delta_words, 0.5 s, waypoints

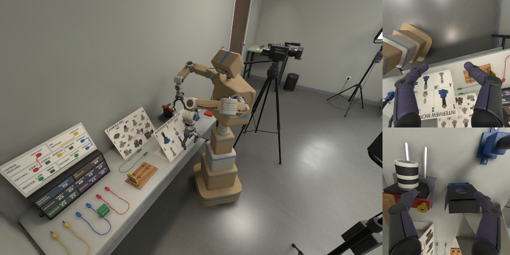R -124 1022 1603, -2 100 -2, 86 1 -51, 118, tips 0 -67 146, 0 67 147. L -10 836 855, 0 100 0, -71 0 -71, 73, tips 0 45 146, 0 -45 147. Base. Camera 2033, 0 63 78, 100 0 0

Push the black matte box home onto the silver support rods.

R right 24 down 9 near 52 tipaway 1 ccw 4 tipright 1 close 1t500500500i500500500 L right 0 open 1t500500500i500500500
